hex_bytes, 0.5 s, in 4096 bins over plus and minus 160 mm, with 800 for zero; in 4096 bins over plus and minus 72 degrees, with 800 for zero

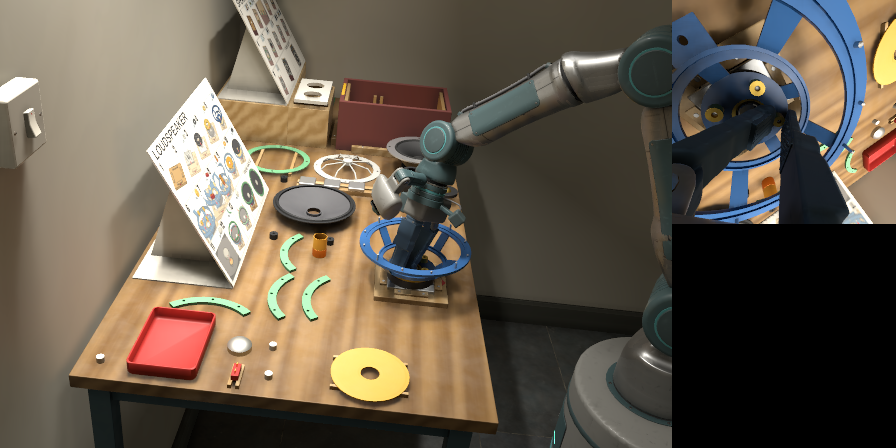R 173 708 1123, -26 93 -24, -70 -36 -62, 12. Base. Camera 762, 4 49 87, 100 -8 0

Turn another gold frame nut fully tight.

7F17E082D80D72FA0EFFF800800800
